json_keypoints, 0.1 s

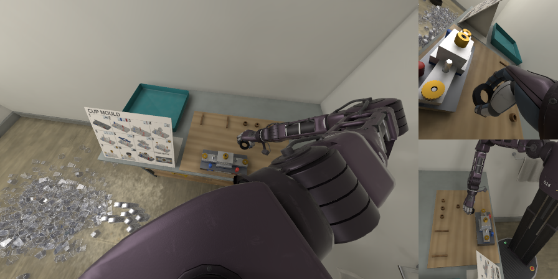R 306 -349 103, 0 0 -100, 84 55 0, 44, tips 13 8 104, 18 65 105, 3 65 105, -11 60 102, -23 60 91. Base. Head -28 62. Camera 107 -35 768, 42 -22 -88, -47 -88 0
{"arm": {"points": [306.0, -348.4, 222.5, 279.4, -366.7, 102.6, 333.2, -331.3, 102.5], "thumb": [13.1, 8.2, 104.4], "index": [17.6, 65.1, 105.2], "middle": [3.4, 65.2, 105.3], "ring": [-10.6, 59.8, 102.3], "little": [-22.8, 60.4, 91.5]}, "base": [0.0, 0.0, 0.000], "head": [-0.487, 1.082]}

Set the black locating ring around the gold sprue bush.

{"arm": {"points": [300.1, -306.0, 264.2, 279.7, -319.6, 144.2, 320.9, -292.4, 144.3], "thumb": [13.1, 21.3, 103.3], "index": [17.0, 57.3, 104.2], "middle": [3.9, 60.1, 104.3], "ring": [-10.4, 58.2, 102.0], "little": [-22.8, 60.2, 91.5]}}
